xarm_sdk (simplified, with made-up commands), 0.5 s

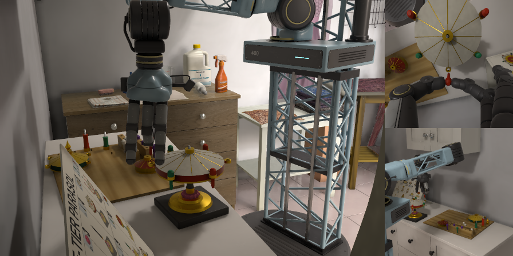R 770 171 987, 3 -3 -100, 61 79 -1, 10, tips 0 -19 157, 30 105 171, 0 15 160, -30 106 171. Base. Camera 1204 899 1283, -58 -76 -30, -79 61 -2
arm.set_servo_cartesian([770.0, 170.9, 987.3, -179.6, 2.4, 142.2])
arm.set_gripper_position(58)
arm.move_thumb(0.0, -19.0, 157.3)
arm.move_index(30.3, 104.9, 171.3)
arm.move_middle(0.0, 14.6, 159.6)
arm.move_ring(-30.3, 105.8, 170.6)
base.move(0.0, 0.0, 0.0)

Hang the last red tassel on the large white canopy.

arm.set_servo_cartesian([770.8, 172.5, 977.5, -180.0, 1.0, 144.7])
arm.set_gripper_position(0)
arm.move_thumb(0.0, -16.8, 156.0)
arm.move_index(30.3, 104.8, 171.4)
arm.move_middle(0.0, 11.5, 157.9)
arm.move_ring(-30.3, 106.3, 169.9)
